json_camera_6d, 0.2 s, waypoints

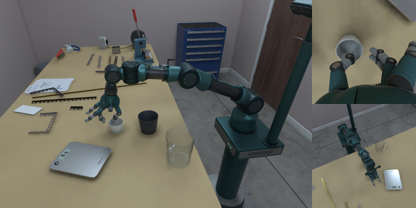R -244 76 1031, -19 86 48, -96 -5 -29, 29, tips 0 -25 144, 35 103 129, 12 22 147, -12 22 147, -35 103 129. Camera 681, -1 -85 -53
{"arm": {"position": [-0.244, 0.076, 1.031], "rotation": [0.224, 0.511, -0.830, -0.956, -0.050, -0.289], "gripper": 0.029, "thumb": [0.000, -0.025, 0.144], "index": [0.035, 0.103, 0.129], "middle": [0.012, 0.022, 0.147], "ring": [-0.012, 0.022, 0.147], "little": [-0.035, 0.103, 0.129]}}

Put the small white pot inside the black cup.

{"arm": {"position": [-0.243, 0.094, 1.042], "rotation": [0.224, 0.513, -0.829, -0.960, -0.031, -0.279], "gripper": 0.019, "thumb": [0.000, -0.020, 0.144], "index": [0.035, 0.103, 0.129], "middle": [0.012, 0.017, 0.147], "ring": [-0.012, 0.018, 0.147], "little": [-0.035, 0.103, 0.129]}}
